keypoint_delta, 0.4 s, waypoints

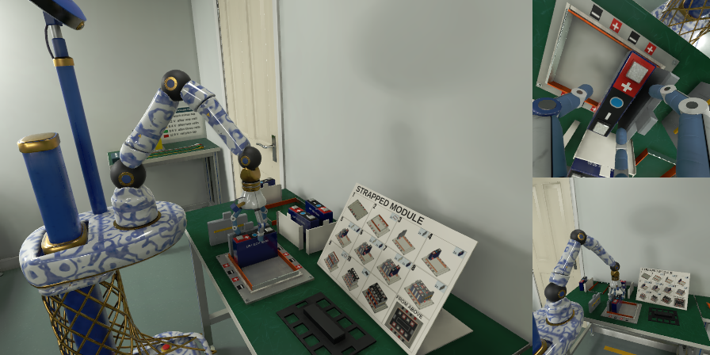R -73 548 1007, -2 100 -4, -44 3 90, 89, tips 0 -53 147, 45 26 147, -45 26 147. Base. Camera 665, -2 34 94, 100 6 0

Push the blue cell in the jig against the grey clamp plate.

R514495472487530525459459584t500482500i516509500m484509500 B500500500
